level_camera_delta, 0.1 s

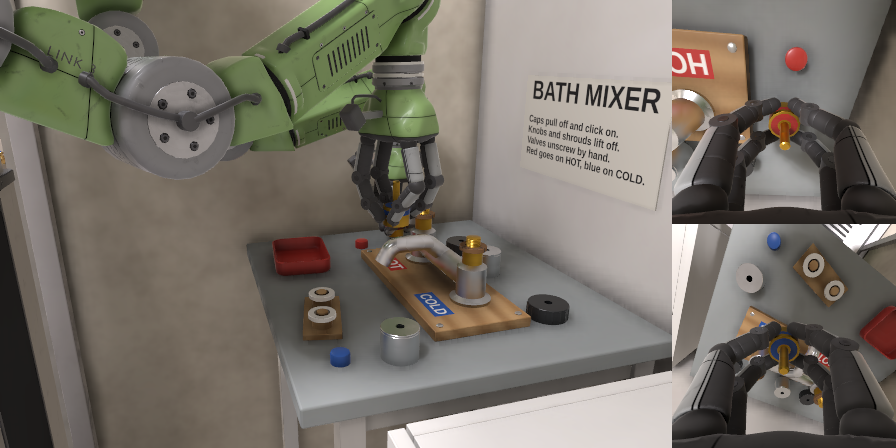R 72 188 638, 0 100 0, -73 0 69, 5, tips 19 -10 145, 18 11 146, -18 11 146, -18 -11 145. L 103 303 932, -1 100 0, -30 0 95, 6, tips 19 11 146, 18 -11 146, -18 -10 145, -18 10 146. Base. Camera 341, -1 30 95, 100 2 0

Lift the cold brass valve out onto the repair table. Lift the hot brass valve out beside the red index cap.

R489541497500540500495t499511494i500482492m500483492r500517492 L500518501500505500494t499488494i501518491m501517491r501482492
